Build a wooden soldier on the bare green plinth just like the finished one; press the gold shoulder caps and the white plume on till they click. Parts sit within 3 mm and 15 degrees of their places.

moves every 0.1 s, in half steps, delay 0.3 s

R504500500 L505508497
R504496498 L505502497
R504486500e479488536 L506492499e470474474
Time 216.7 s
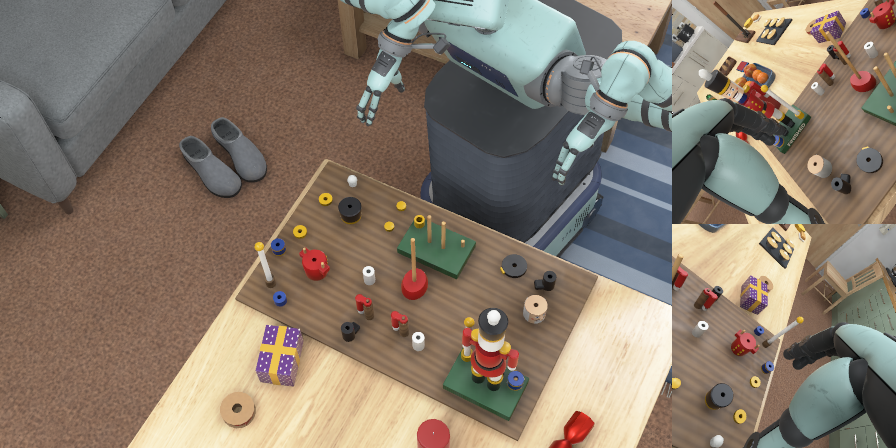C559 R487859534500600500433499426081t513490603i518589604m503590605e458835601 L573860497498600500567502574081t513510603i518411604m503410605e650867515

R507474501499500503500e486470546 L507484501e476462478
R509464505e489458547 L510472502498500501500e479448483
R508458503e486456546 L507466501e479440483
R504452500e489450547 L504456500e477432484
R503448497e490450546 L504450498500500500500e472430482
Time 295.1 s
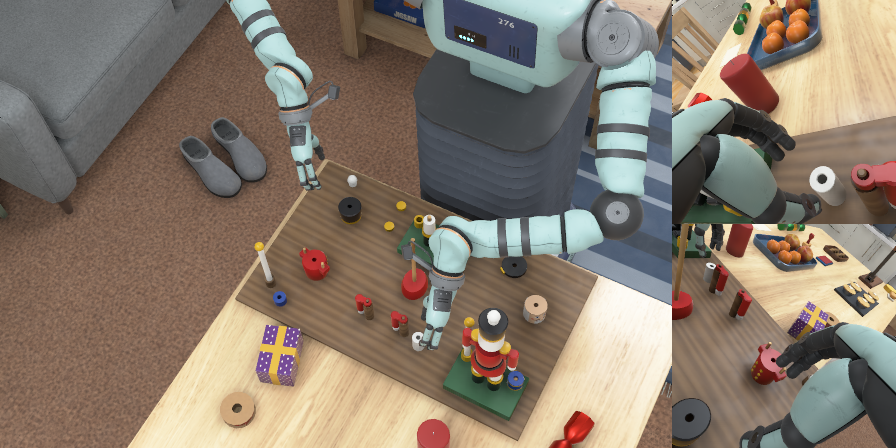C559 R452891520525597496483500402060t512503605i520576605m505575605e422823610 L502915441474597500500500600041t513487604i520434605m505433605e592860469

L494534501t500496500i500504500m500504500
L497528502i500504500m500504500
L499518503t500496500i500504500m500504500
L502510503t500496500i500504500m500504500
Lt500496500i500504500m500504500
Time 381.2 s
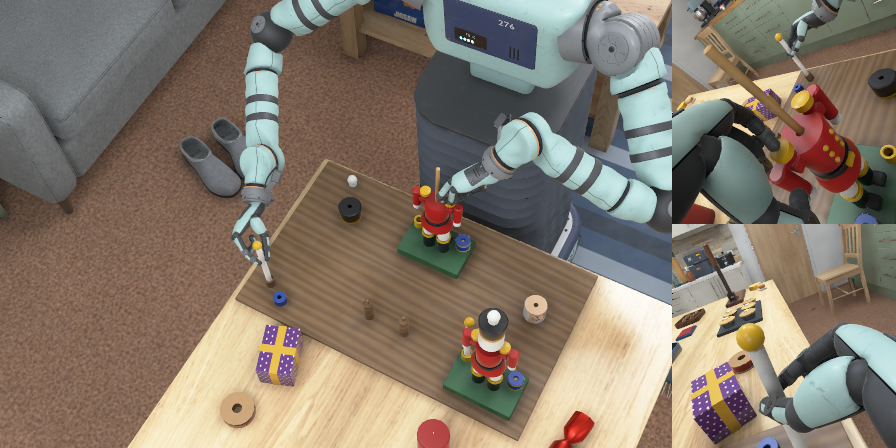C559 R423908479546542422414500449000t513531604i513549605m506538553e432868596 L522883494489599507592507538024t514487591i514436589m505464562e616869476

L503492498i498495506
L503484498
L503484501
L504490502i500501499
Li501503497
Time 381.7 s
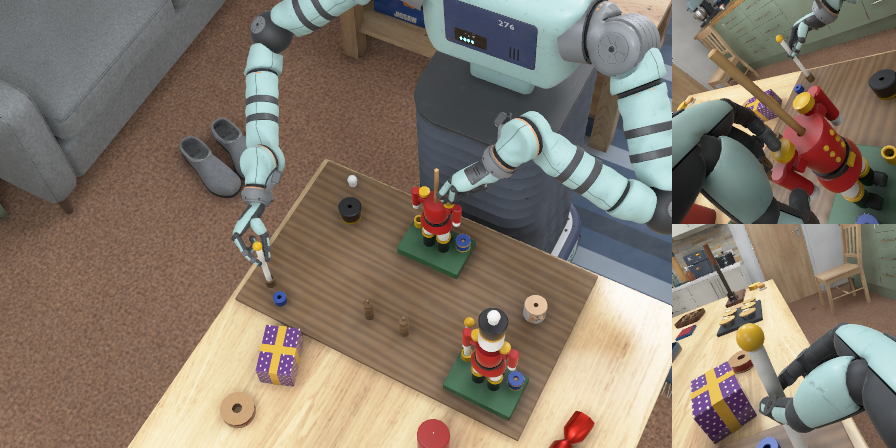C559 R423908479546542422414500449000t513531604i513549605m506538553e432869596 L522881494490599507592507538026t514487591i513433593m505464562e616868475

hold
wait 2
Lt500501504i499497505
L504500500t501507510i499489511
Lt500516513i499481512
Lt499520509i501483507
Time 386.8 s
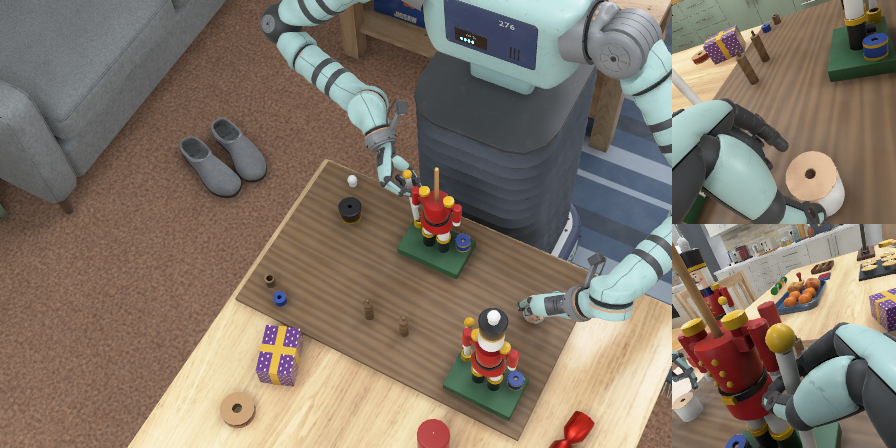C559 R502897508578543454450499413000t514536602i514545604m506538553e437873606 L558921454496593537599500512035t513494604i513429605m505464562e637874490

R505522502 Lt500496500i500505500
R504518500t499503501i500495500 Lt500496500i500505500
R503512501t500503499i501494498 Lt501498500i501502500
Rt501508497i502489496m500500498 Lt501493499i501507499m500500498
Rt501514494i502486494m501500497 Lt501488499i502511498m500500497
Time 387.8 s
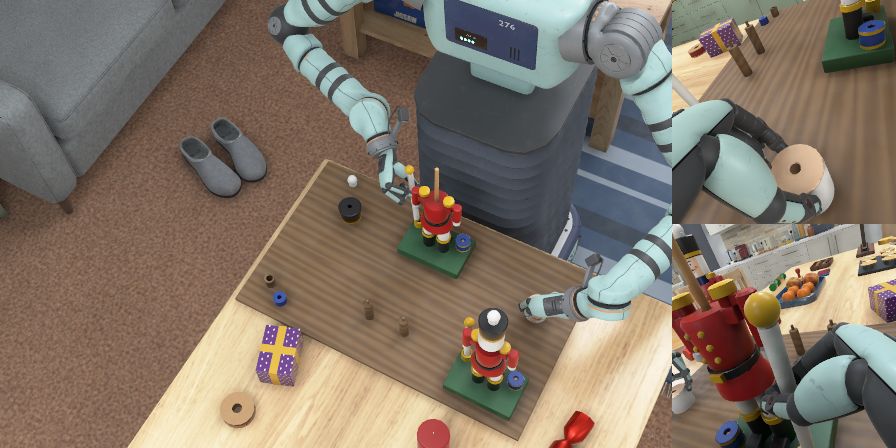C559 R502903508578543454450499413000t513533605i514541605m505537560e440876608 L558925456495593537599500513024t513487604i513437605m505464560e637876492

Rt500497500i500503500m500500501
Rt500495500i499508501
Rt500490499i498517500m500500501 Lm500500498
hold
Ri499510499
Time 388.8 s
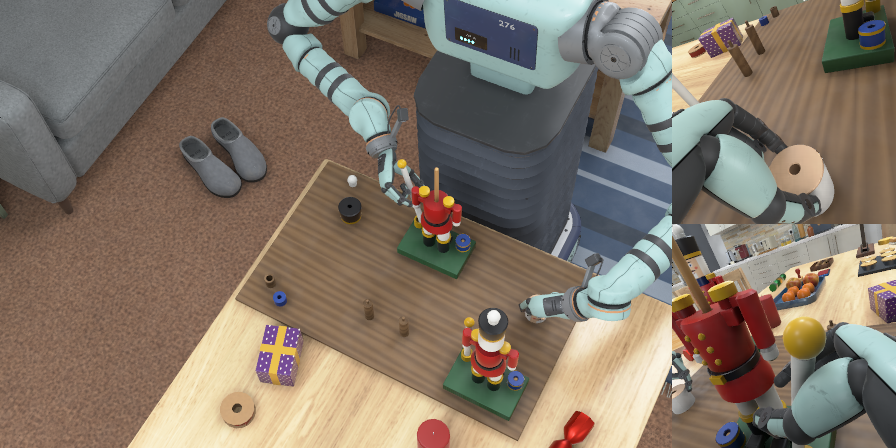C559 R502902508578543454450499413014t513521604i512558606m505537563e440876608 L558925456495593537599500513024t513487604i512437605m505464554e637876492

Lt500496500i500504500
Lt500501500i500499500
Lt500501500
Lt500502500i500498500
Lt500502500i500498500
Lt500505500i500494500m500500501
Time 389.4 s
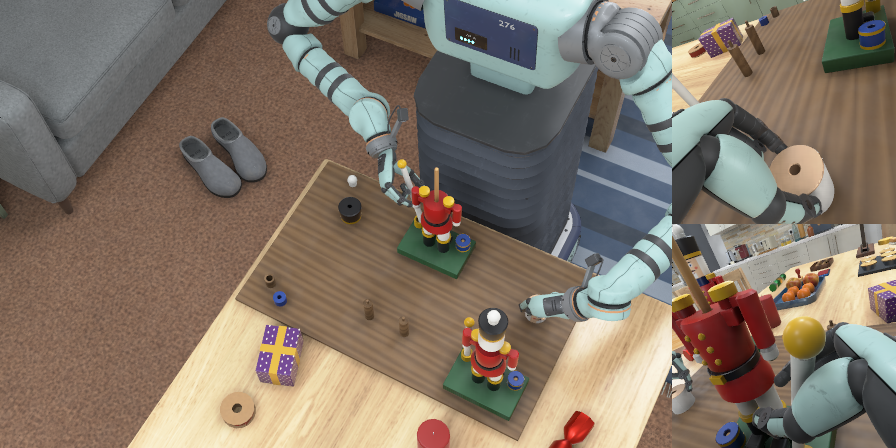C559 R502902508578543454450499413014t513521604i513558605m505537563e440876608 L558925456495593537599500513027t512489605i512436606m505463553e637876492

Lt500506500i500491500m500501505
Lt500504500m500500505
Lm500500505
L503498501m500500505
L504484495i501500500
L505464488
L499434494500498500500m500500501
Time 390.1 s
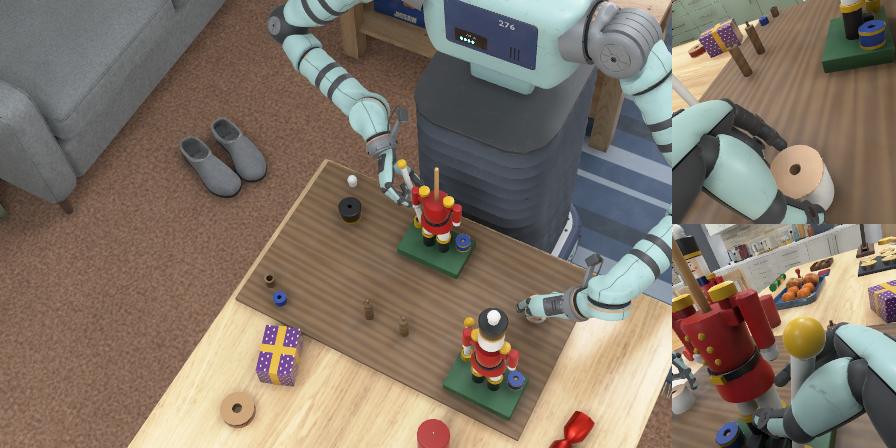C559 R502902508578543454450499413014t513521604i513558605m505537563e440876608 L558925456495593537599500513038t512495605i512426606m505463558e637876492

L491406505498496501500
L478394522497492499500
L463390540497488499500
L452394550496486500500e481468462
L445400557497484502500
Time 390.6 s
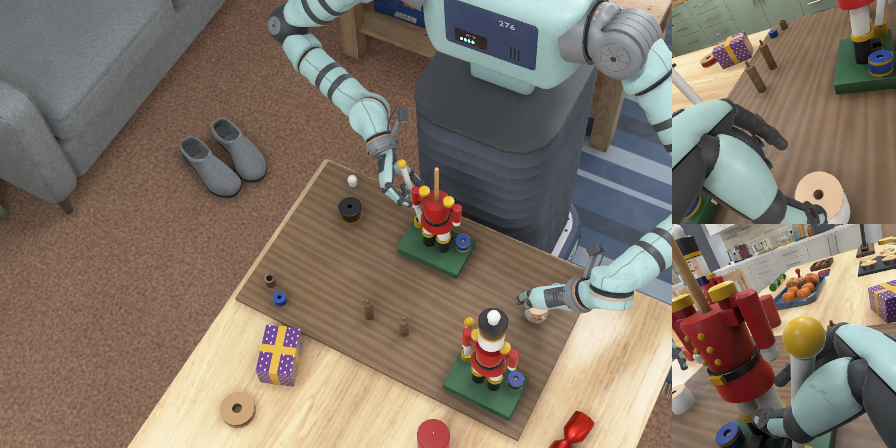C559 R502902508578543454450499413014t513521604i513558605m505537563e440876608 L557911454495593536599500514038t512495605i513426606m505463562e640869489

L441404559498484501500
L441404559498484501500
L441404559497484499500
L441404559497484499500e403454431
L439412562496484500500e389454434
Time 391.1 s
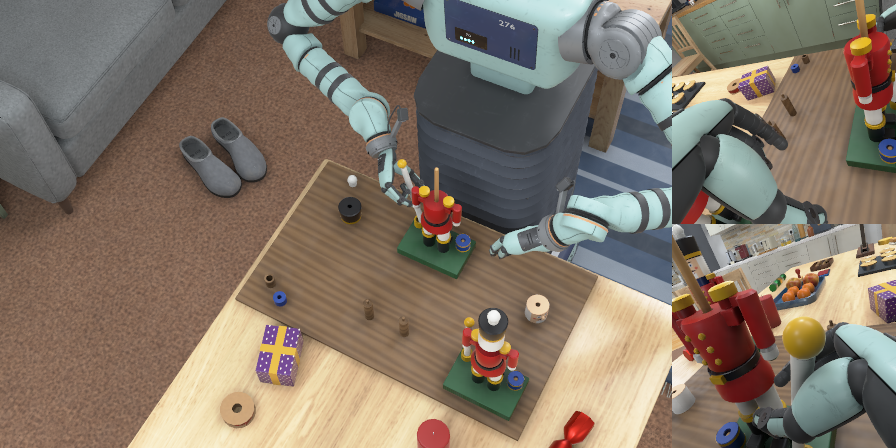C559 R502902508578543454450499413014t513521604i513558605m505537563e440876608 L542882468492595531596499528038t512495605i513426606m505463562e640857480

L436422569496484500500e371446440
L432436575497482499500
L429450582497480499500
L426464588496480500500
L426478593496480500500e329438503
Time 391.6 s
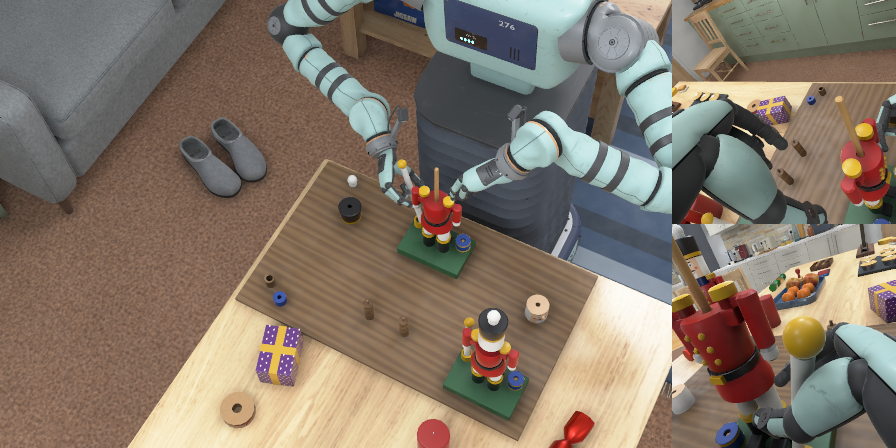C559 R502902508578543454450499413014t513521604i513558605m505537563e440876608 L524857485489596524591499542038t512495605i513426606m505463562e620841464

L435500583497482499500e343460523
L446520572497484499500e370482530
L466546549498488501500
L482570529499492503500
L495582516501494502500
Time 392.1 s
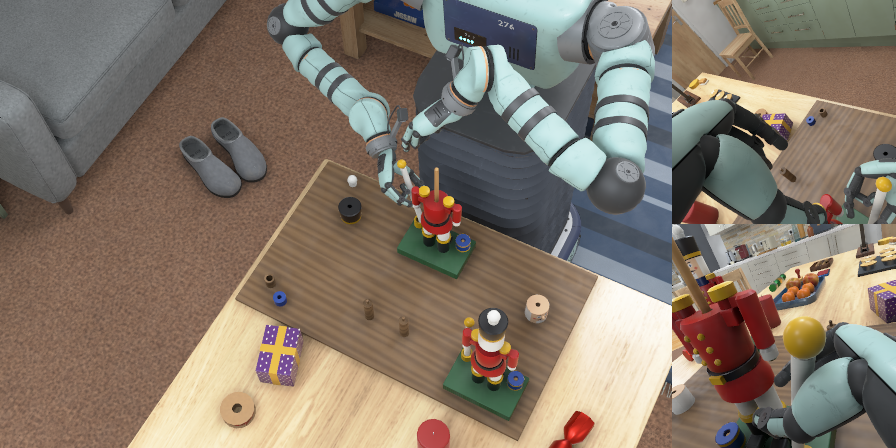C559 R502902508578543454450499413014t513521604i513558605m505537563e440876608 L503850508488598518581499558038t512495605i513426606m505463562e581822461

L500584509
L501566506500498500500
L503542505
L505520504
L505506504
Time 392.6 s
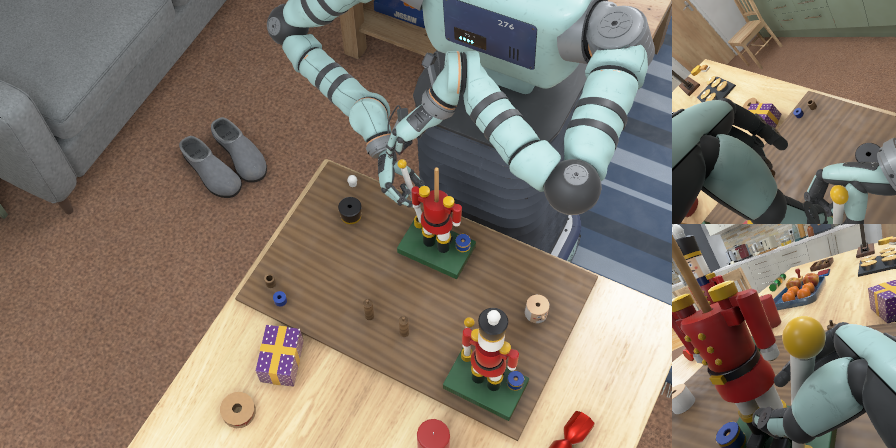C559 R502902508578543454450499413014t513521604i513558605m505537563e440876608 L496869516487598516577500564038t512495605i513426606m505463562e569832465

hold
hold
hold
hold
hold
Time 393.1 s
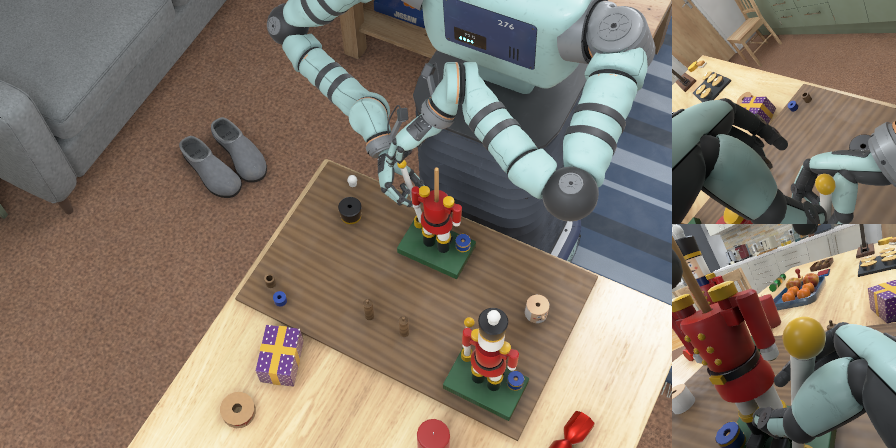C559 R502902508578543454450499413014t513521604i513558605m505537563e440876608 L496875517487598516577500564038t512495605i513426606m505463562e569837466

L504498502
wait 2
L505508504t500498500i499501500
L503518505t500496500i499504500
L501522506t500496500i500504500e488532511
L501522506t500496500
L503522505t500496500i500504500
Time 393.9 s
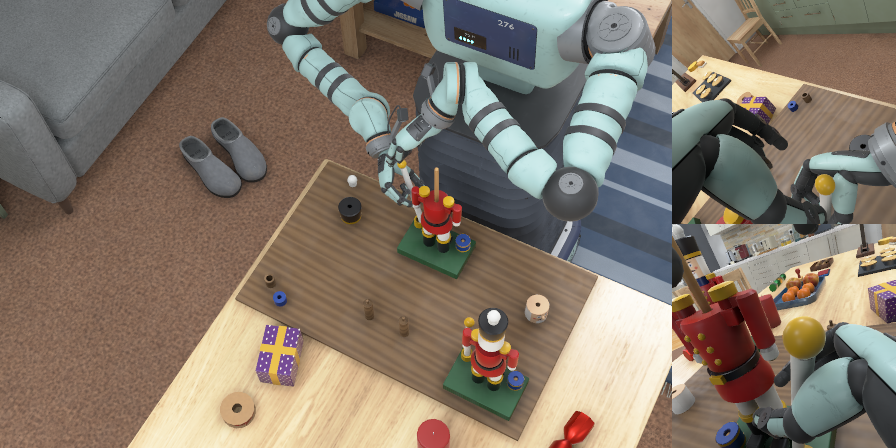C559 R502902508578543454450499413014t513521604i513558605m505537563e440876608 L496876517487598516577500564037t512495605i513426606m505463562e569837466

L504520507t500496500i500504500
L501518506501498502500t500496500i500504500
L501518506t500496500i500505500
L503516505500500500500t500496500i500505500
L502512503t500496500i500506500
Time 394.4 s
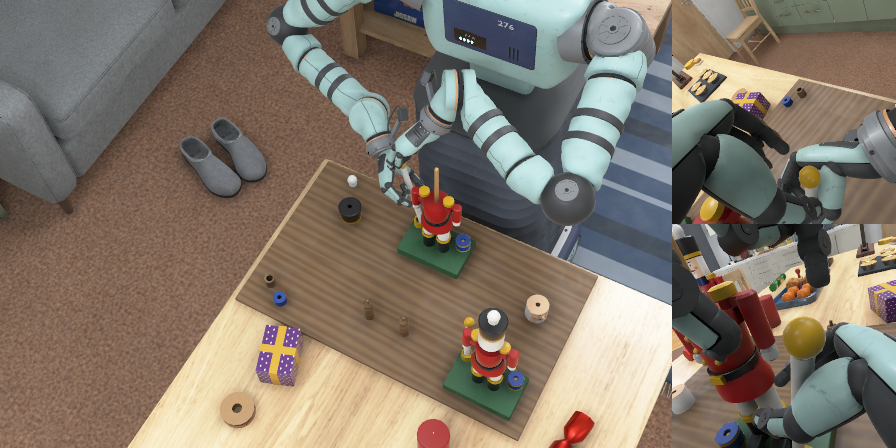C559 R502902508578543454450499413014t513521604i513558605m505537563e440876608 L496882518487598516577500564029t513489605i512432606m505463562e569844468

L504508502t500496500i500506500
L504504502t500496500i500506500
Lt500496500i500507500
Lt500496500i500507500
Lt500495500i501507500
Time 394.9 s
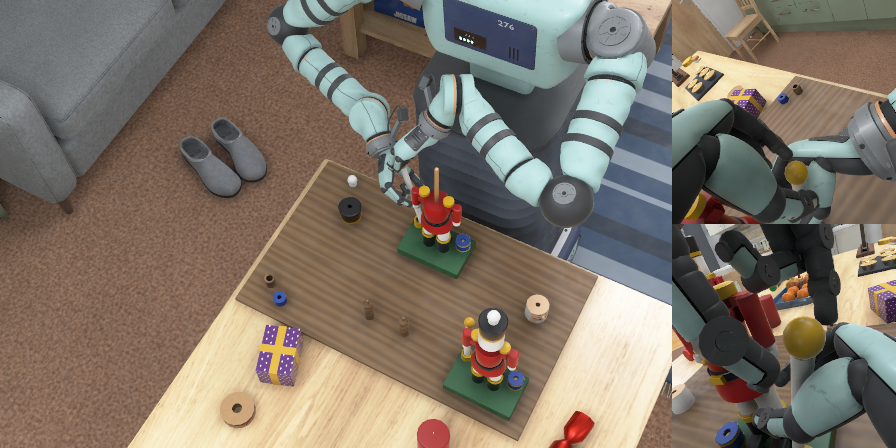C559 R502902508578543454450499413014t513521604i513558605m505537563e440876608 L495886518487598516576500565020t513484605i513439606m505463562e569847469

Lt500495500i501507500
Lt500495500i501507500
Lt500498500i500504499
Lt500494498i501507497m500500499
Lt501489497i502511496m500500497
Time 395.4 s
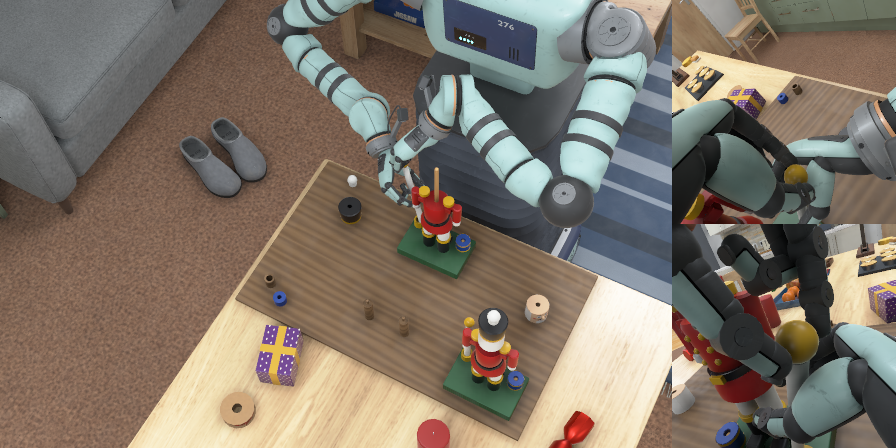C559 R502902508578543454450499413014t513521604i513558605m505537563e440876608 L495886518487598516576500565009t513478605i513449606m505463562e569847469

Lt501488497i502511496
Lt501487497i502512496m500500497
Rt500497500i500502500 Lm500500497
R503500501t500495500i500505500
R499498503i500504500 Lm500500497
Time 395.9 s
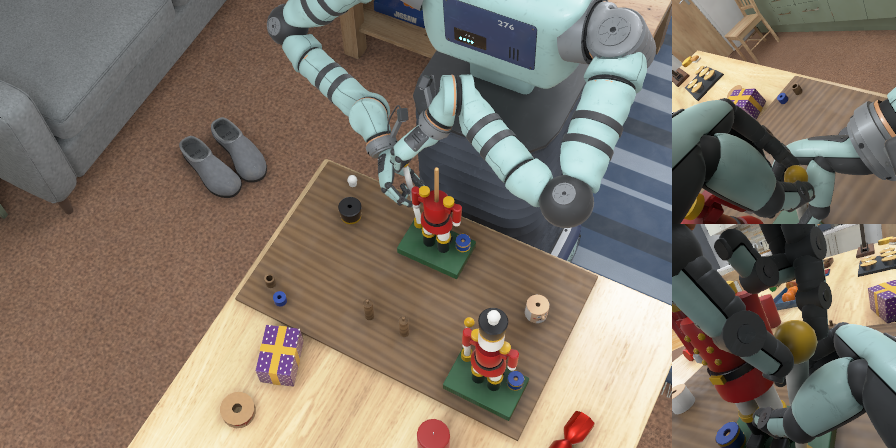C559 R502902508578543454450499413014t513521604i513558605m505537563e440876608 L495886518487598516576500565007t513477605i514451606m505463560e569847469

R497494506
R493494508
R493494511497506502500 Lm500500498
R494492517493512504500
R497492523490520506500
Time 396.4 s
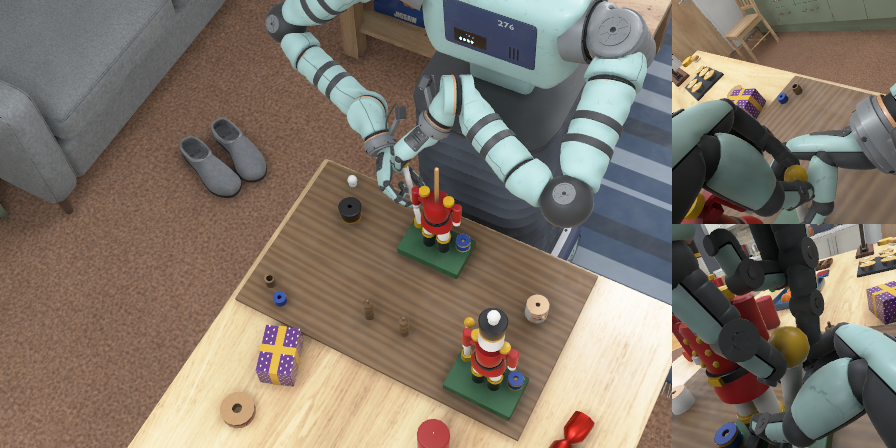C559 R501902509578543454450499413020t513517604i513562605m505537563e439875609 L495886518487598516576500565007t513477605i514451606m505463556e569847469

R499492523486526508500 Lm500499498
R501494522488522507500
R502496515491516505500
R501498506
R503500501498504501500
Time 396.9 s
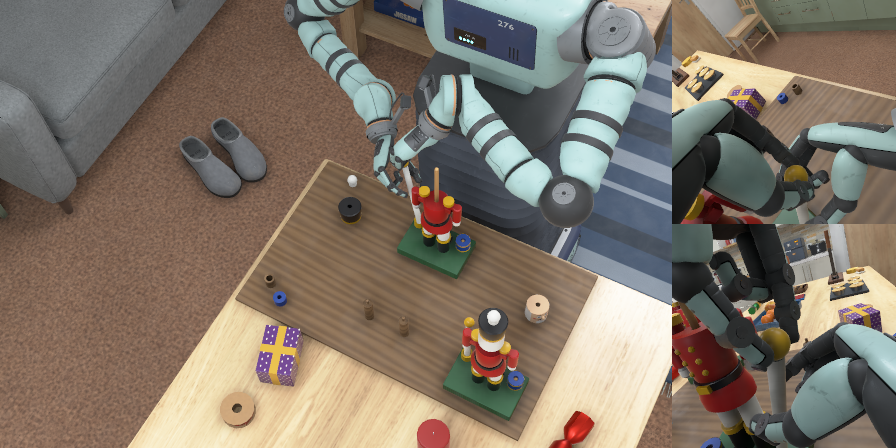C559 R498899514567542439437489423021t513516604i513562605m505537563e448881621 L495886519487598516576500565007t513477605i514451606m505463553e569847469

R504502500500502500500
hold
Rt500504500i500498500
R503502501491502496500t500506500i500496500
R500506500484504493500i500496500
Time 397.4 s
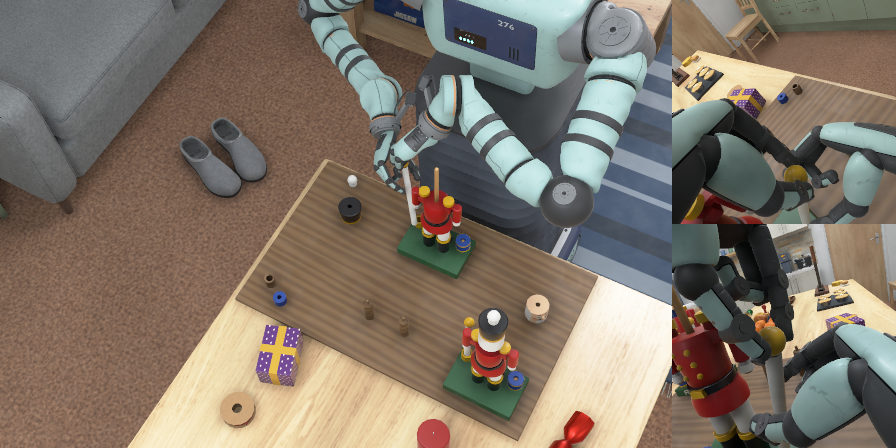C559 R497899515563541434433486427021t513516604i513562605m505537563e455884627 L495886518487598516576500565007t513477605i514451606m505462552e569847469

R500508500484506493500t500505500i500496500
R501506502487504494500t500504500i500495500
R501504502494502497500t500504500
Rt500504500i500495500
Rt500504500i500495500 Lt503488497
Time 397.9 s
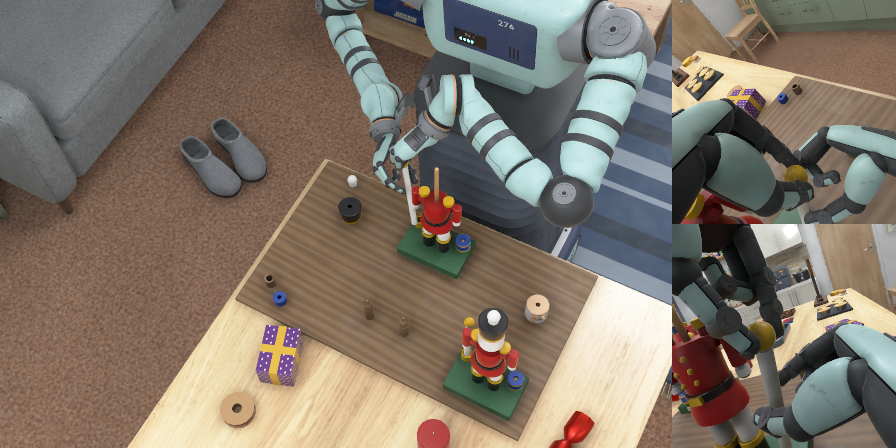C559 R497900515562531428430482431012t513523604i513558605m505537562e465887632 L495886519487598516576500565007t513477605i514451606m505462552e569847469

Rt500504500i500495500
Rt500504500i500495500
R505500502t500504500i501495500
Rt500502499i500498499
Rt500505498i501494498m500500499
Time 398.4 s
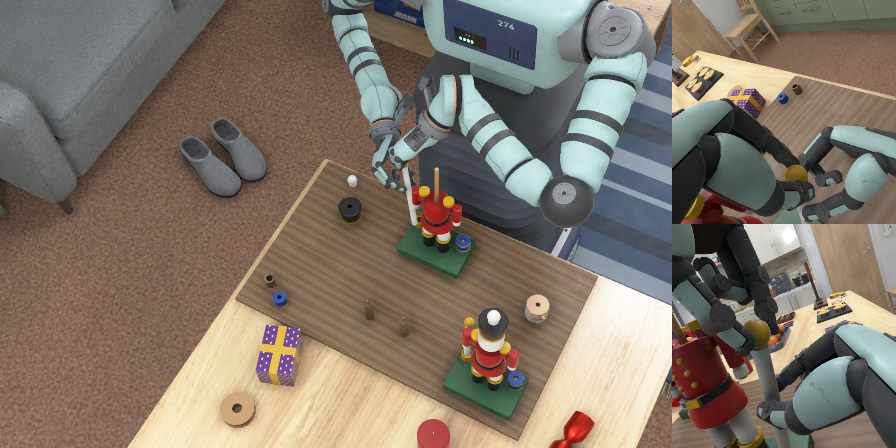C559 R496900515562529427429482432003t513528605i513551605m505537562e469888633 L495886518487598516576500565007t513477605i514451606m505462552e569847469

Rt500509496i501491496m500500497
Rt501511496i502490496
Rm500500497
Ri502490497m500500497
hold
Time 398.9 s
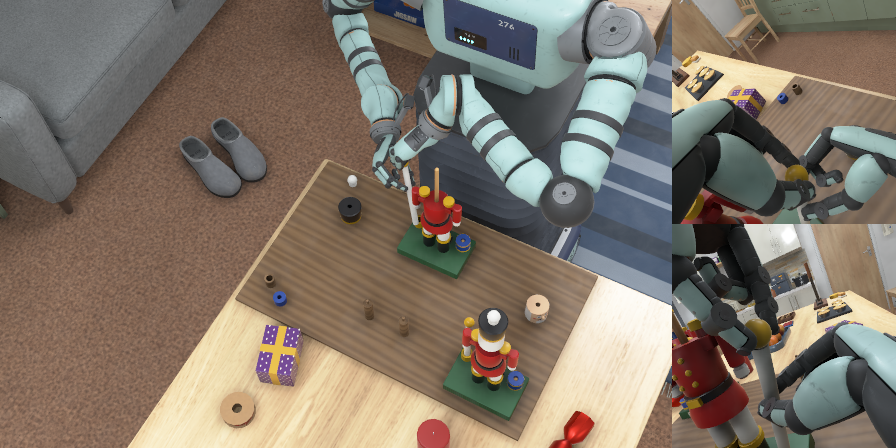C559 R497900515562529427429482432001t513529604i513549605m505537561e469888633 L495886519487598516576500565008t514477605i514452606m505462552e569847469

Rt501510497m500500497
Lt501490497i501508497
Lt500497499i500503499
Rm500500498 Lt500501500i500499500
Lt500501500i500499500
Lt500502500i500498500
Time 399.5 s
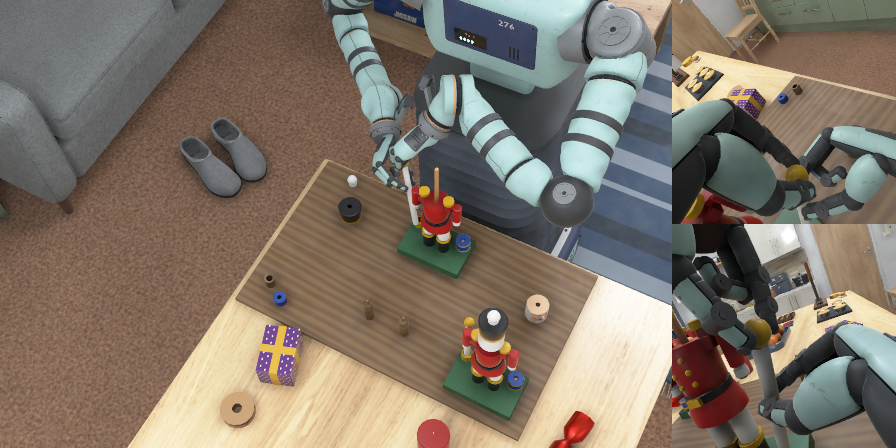C559 R497900515562529427429482432001t513530604i514549605m505537556e469888633 L495886518487598516576500565008t514477605i514451606m505462552e569847469

Rm500501498 Lt500502500i500498500
Lt500505500i500493500m500500501
Lt499509500i499487500m500500502
Lt499513500i499483500m500501506
Lt499516500i499482500m500500505
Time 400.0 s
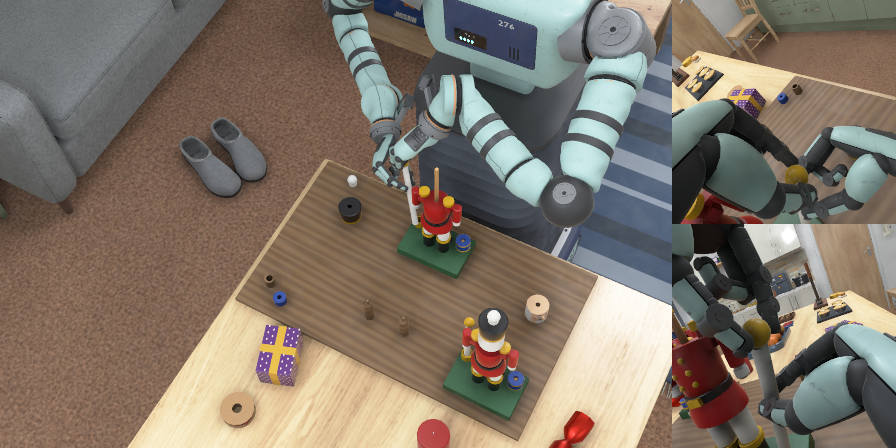C559 R497900515562529427429482432001t513530604i514549605m505538554e469888633 L495886518487598516576500565012t514480605i514449606m505462552e569847469

Lt500513499i500486499m500500505
Lt500507499m500500505
Lt500501500m500501504
hold
L505496502
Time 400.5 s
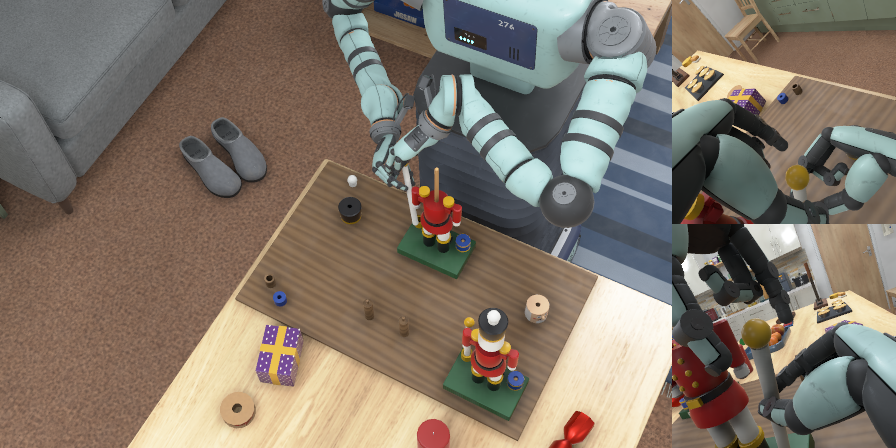C559 R497900515562529427429482432001t513530604i514549605m505538553e469888633 L495886518487598516576500565041t513498605i513426606m505463559e569847469

Re482496492 L506482499
L510462497
L512436493
L513412490500502500500
L512396489500504500500
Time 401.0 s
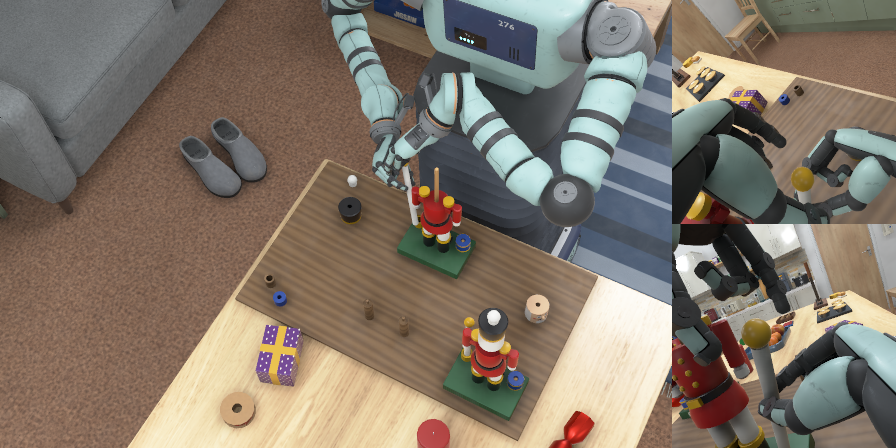C559 R497900515562529427429482432001t513530604i514549605m505538553e468888633 L495883518486598516576500565042t513498605i513424605m505464562e569846468

L514392488500504500500
L524406477500508500500
R504496500 L537426463503510501500e547484485
R506492499503498501500 L554454442504514502500
R507492496506498503500 L569482424505516504500
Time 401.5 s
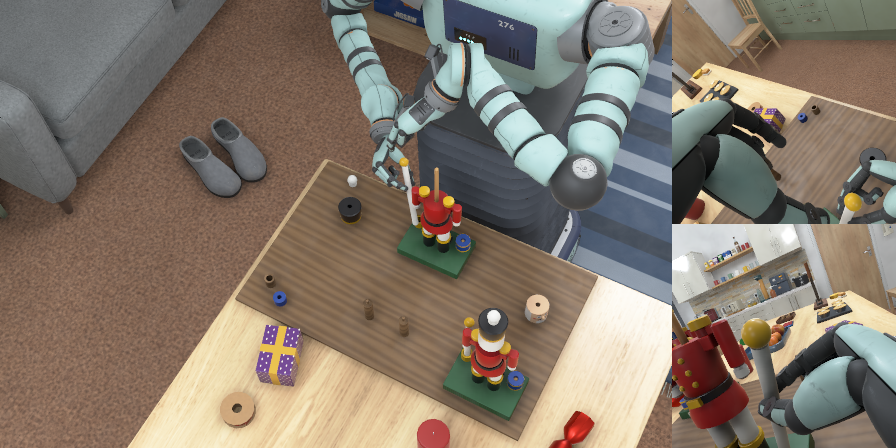C559 R497900515562529427429482432001t513530604i514549605m505538553e468888633 L498857514487598516578500562042t513498605i513424605m505464562e571825464

R509492492512498505500t502510497 L576506415506518503500e613574493
R512492489517496506500 L578524414505522502500
R513492486521496509500 L574538416505524502500
R513492486521496509500 L573550422504524502500
R514494488521494509500 L572566429504526502500e568574539
